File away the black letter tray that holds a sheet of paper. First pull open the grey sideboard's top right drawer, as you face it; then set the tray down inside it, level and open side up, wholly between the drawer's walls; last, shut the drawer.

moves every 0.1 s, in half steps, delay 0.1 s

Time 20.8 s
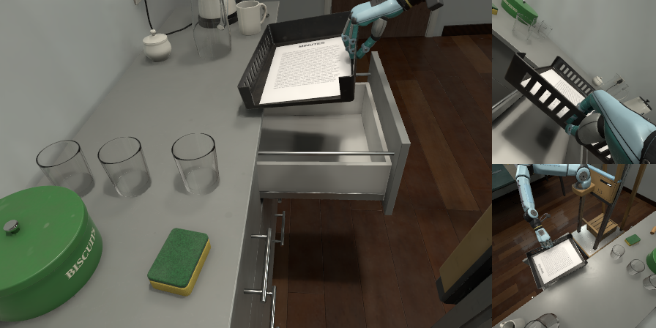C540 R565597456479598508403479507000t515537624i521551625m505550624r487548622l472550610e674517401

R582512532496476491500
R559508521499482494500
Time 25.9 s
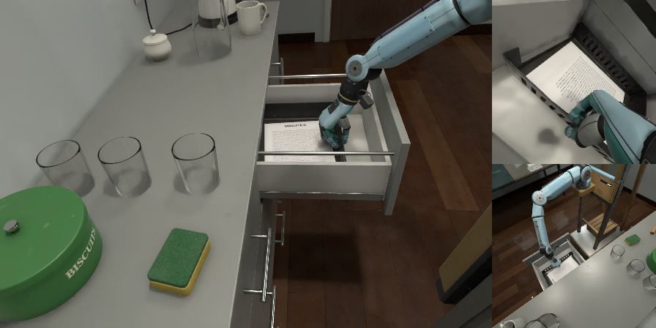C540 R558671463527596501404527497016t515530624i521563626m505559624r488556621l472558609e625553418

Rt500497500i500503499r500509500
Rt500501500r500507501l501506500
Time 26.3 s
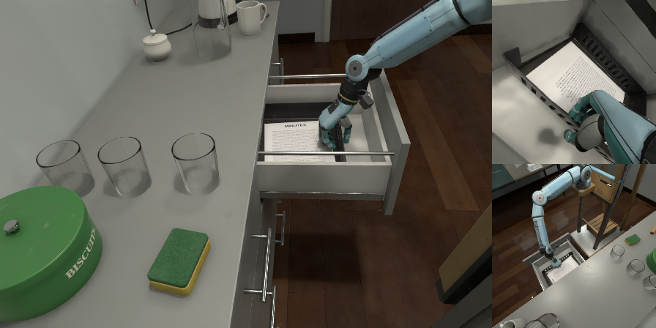C540 R558671463527596501404527497023t515528624i521566625m504565625r488566622l473568609e625553418

hold
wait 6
Re482482500
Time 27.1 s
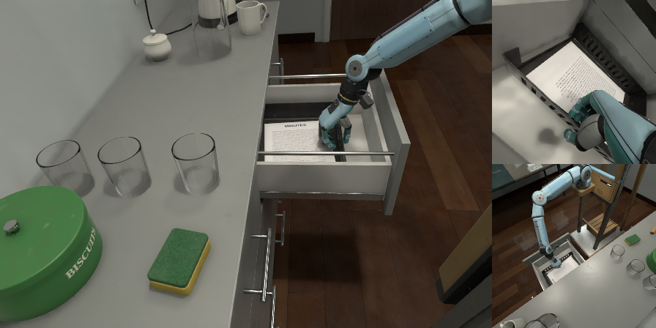C540 R558671463527596501404527497023t515528624i521566625m504565625r488566622l473568609e625553418

Re469472501
Re459468502
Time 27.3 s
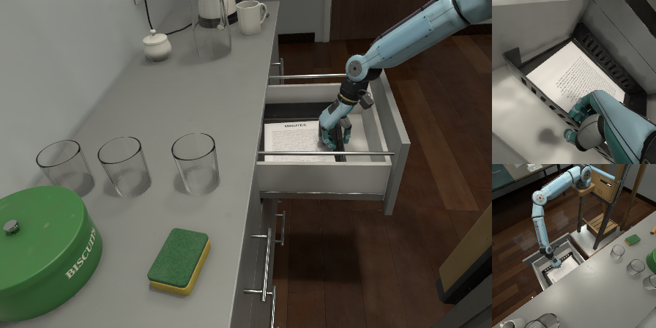C540 R558671462527596501404527497023t515528624i521566625m504565625r488566622l473568609e623551418

Re461468499
R502496500t500499501i500501500m500501500r500501500l500502500e461472499
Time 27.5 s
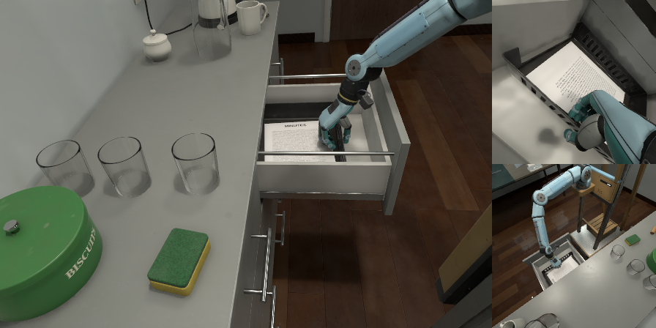C540 R558671462527596501404527497023t515528624i521566625m504565625r488566622l473568609e620548418

R502474500t500496501i500504500m500504500r500504500l500504500e473462500
R500446500
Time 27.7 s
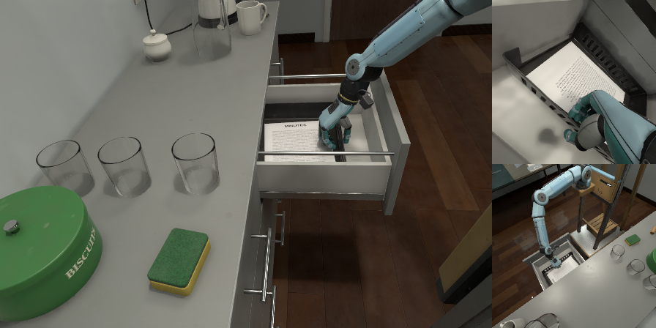C540 R558670463527596501404527497025t514527625i521567625m504567625r488567622l473570609e617546418

R501418498i500502500
R503404497500500502500
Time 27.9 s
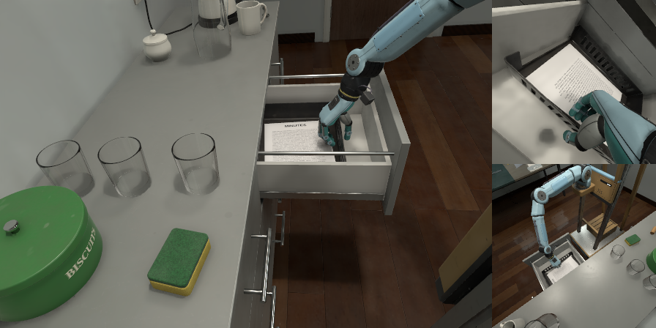C540 R558665463527596501404527497030t514525625i521569625m504569625r488570622l472571609e617540418

R510390498500502510500
R516378498500504518500
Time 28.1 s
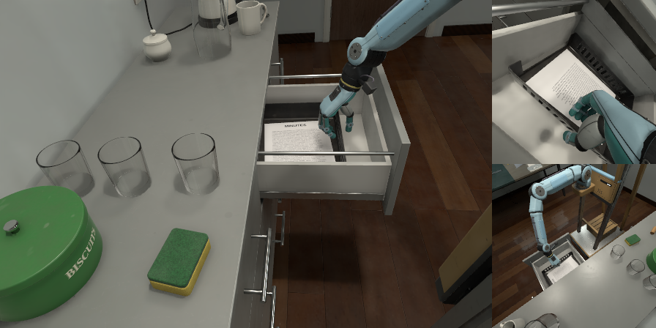C540 R558656463526597501403526497030t514524625i521569625m504569625r488570622l472572609e620533417

R524366498500506527500
R528362495500508533500
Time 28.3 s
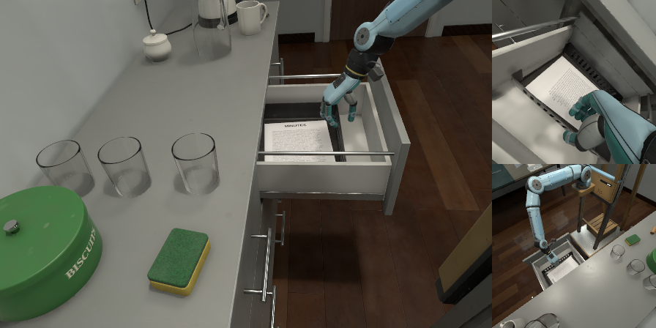C540 R560646463519598501402519499030t514524625i521569625m504569625r488570622l472572609e628526416

R530360495500508535500
R532362494500508535500
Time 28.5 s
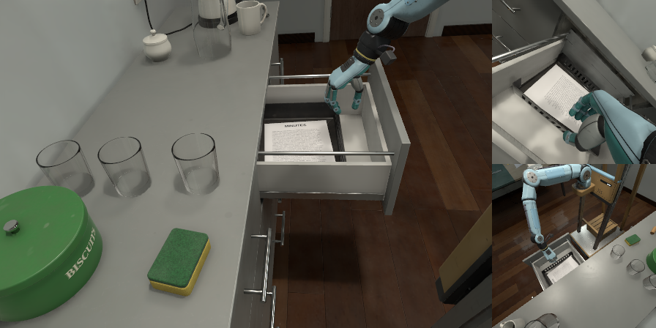C540 R562634462509600501400509501030t514524625i521569625m504569625r488570622l472572609e638521414

R544376494500508535500
R560396492500506535500
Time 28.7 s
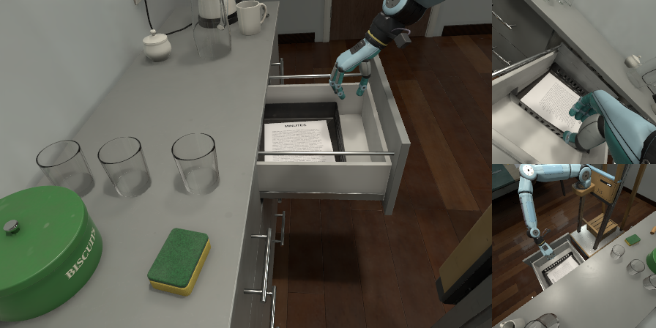C540 R564623462500600501400500503030t514524625i521569625m504569625r488570622l472572609e649517411

R586426489501506537500
R608454486501504537500
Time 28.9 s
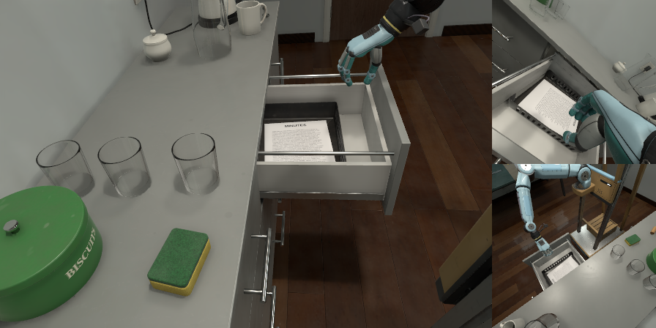C540 R570616461490599502401490505030t514524625i521569625m504569625r488570622l472572609e661517407

R628478483501504537500
R638492483501504537500
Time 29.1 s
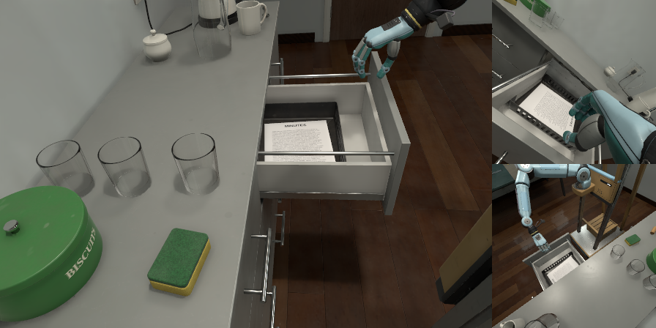C540 R580614460479598502402479506030t514524625i521569625m504569625r488570622l472572609e675523401

R634508482501504539500
R619526481501504539500
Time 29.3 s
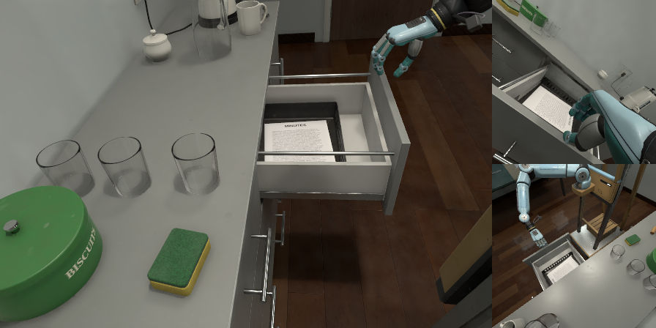C540 R591613459469595503405469507030t514524625i521569625m504569625r488570622l472572609e689531394

R592552482503504538500
R564580483503504536500
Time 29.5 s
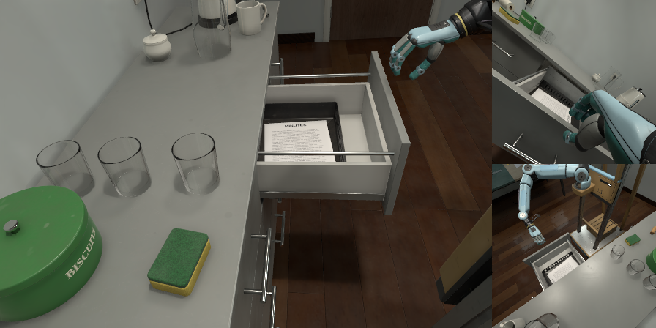C540 R599617457459591504409459508030t514524625i521569625m504569625r488570622l472572609e698543388

R536606485503504536500
R515624484503504536500
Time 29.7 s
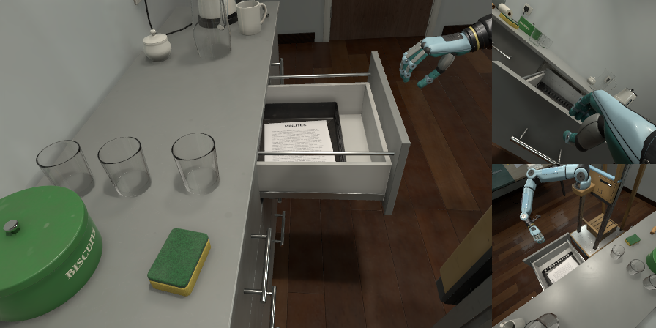C540 R603624456450586505414449508030t514524625i521569625m504569625r488570622l472572609e702557383

R493620487504504534500
R475600490503504528500e474632479
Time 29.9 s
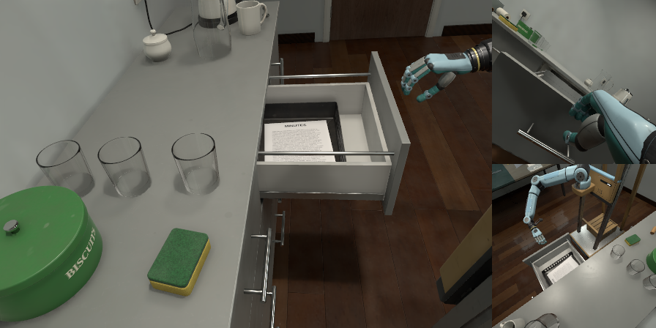C540 R603635455441580506420440509030t514524625i521569625m504569625r488570622l472572609e702572379

R456566496502502518500
R441534502
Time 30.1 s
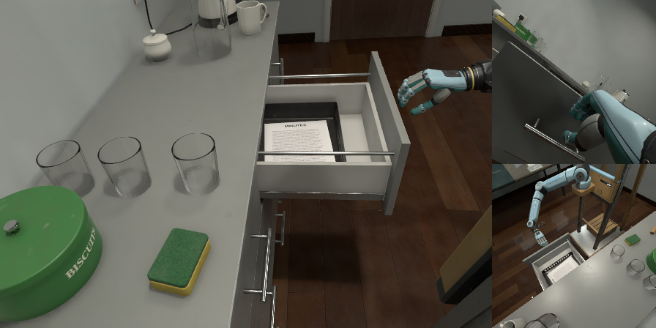C540 R600642455435576507424435509030t514524625i521569625m504569625r488570622l472572609e699581378

R416512508
R394502511
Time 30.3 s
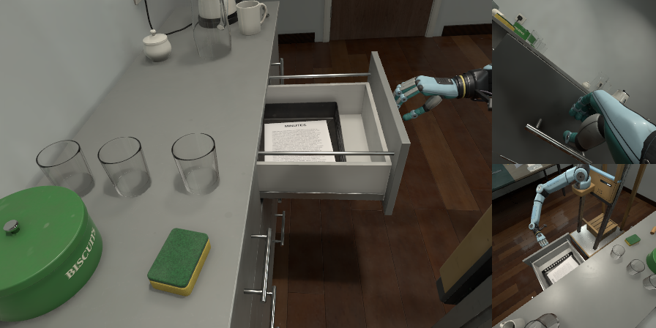C540 R594643456434575508425434509028t514524625i521569625m504565624r488570622l472572609e696583380

R369500513
R355500514m500507502
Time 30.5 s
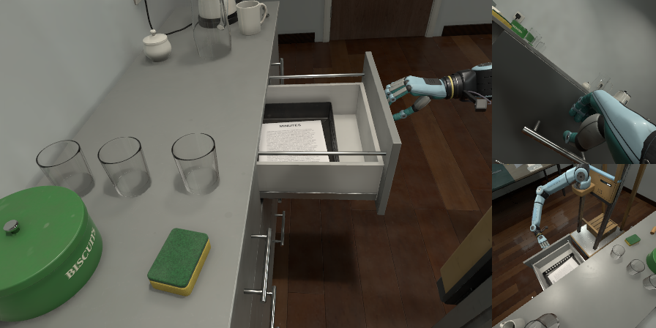C540 R585643457434575508426434509027t514524625i521569625m504564624r488570622l472572609e691585384

R353500515m500508502
R353498515m500508502
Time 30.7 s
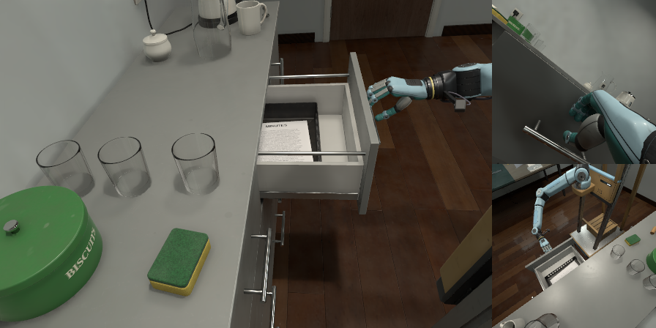C540 R573643458434575508426434509028t514524625i521569625m504565624r488570622l472572609e685586389

R353498513m500508502
R353498513m500508502
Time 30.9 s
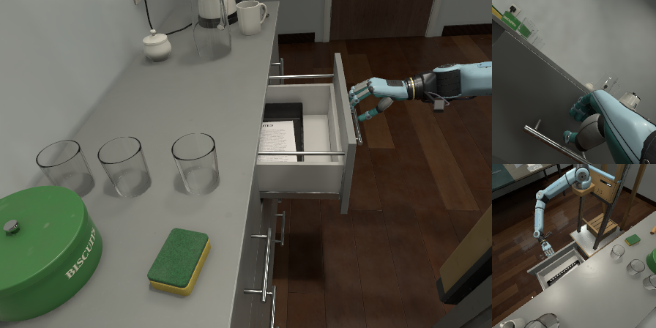C540 R562643460434575508425434509029t514524625i521569625m504566624r488570622l472572609e678587394

R353498513m500509502
R353496513
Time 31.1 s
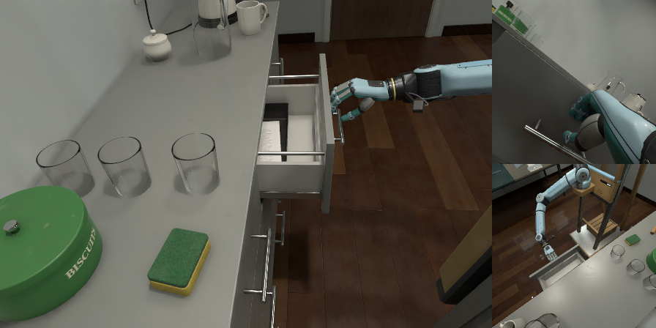C540 R550644461435575508425434509029t514524625i521569625m504568625r488570622l472572609e670588398

R353496513m500508502
R353494515m500508502
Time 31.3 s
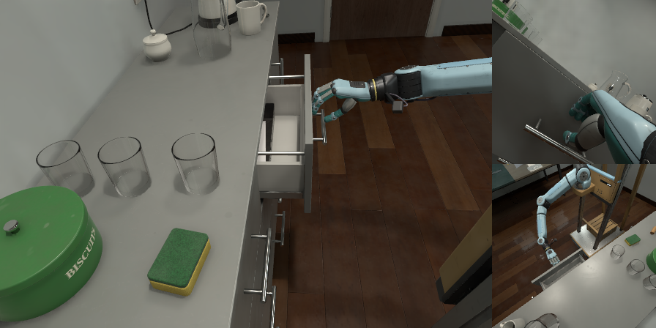C540 R538644462435575507425434509030t514524625i521569625m504568625r488570622l472572609e661589402

R369496511
R389496508m500508502
